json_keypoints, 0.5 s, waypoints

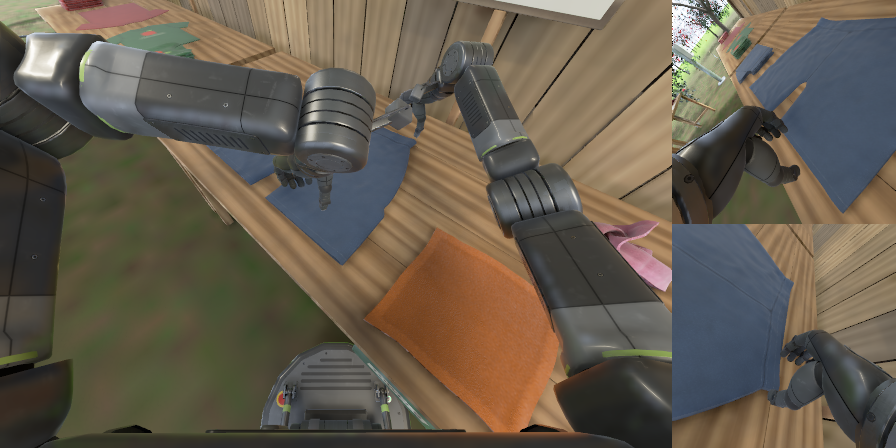R 753 -213 877, 7 -12 -99, 85 53 0, 57, tips 15 11 125, 21 83 126, 4 83 125, -12 83 122, -27 85 109. L 438 41 943, 0 0 -100, -86 -51 0, 56, tips 15 -12 124, 21 -83 125, 4 -83 125, -12 -84 122, -28 -85 109. Base. Head 0 47. Camera 148 0 1261, 56 0 -83, 0 -100 0
{"right": {"points": [744.6, -199.0, 995.4, 720.4, -233.7, 876.7, 785.7, -193.2, 876.4], "thumb": [14.7, 11.3, 124.6], "index": [21.0, 82.9, 125.7], "middle": [4.1, 83.3, 125.4], "ring": [-12.4, 83.4, 121.7], "little": [-27.2, 85.5, 109.0]}, "left": {"points": [438.1, 40.3, 1063.2, 405.2, 21.2, 943.3, 470.3, 59.8, 943.1], "thumb": [14.7, -12.0, 124.2], "index": [21.0, -82.5, 125.5], "middle": [4.1, -83.0, 125.4], "ring": [-12.4, -83.9, 121.6], "little": [-27.6, -85.3, 108.9]}, "base": [0.0, 0.0, 0.000], "head": [-0.001, 0.822]}

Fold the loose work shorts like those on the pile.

{"right": {"points": [755.5, -200.2, 982.4, 731.1, -233.9, 863.4, 797.0, -193.0, 863.6], "thumb": [14.7, 10.2, 124.7], "index": [20.9, 83.2, 125.7], "middle": [4.1, 83.0, 125.4], "ring": [-12.4, 83.0, 121.7], "little": [-27.0, 85.0, 109.6]}, "left": {"points": [404.8, -11.0, 982.0, 376.3, -36.6, 862.1, 433.3, 14.4, 862.0], "thumb": [14.7, -11.1, 124.2], "index": [21.0, -83.2, 125.7], "middle": [4.1, -82.8, 125.3], "ring": [-12.5, -83.9, 121.6], "little": [-27.0, -85.0, 109.6]}, "base": [0.1, 0.1, 0.000], "head": [0.001, 0.821]}
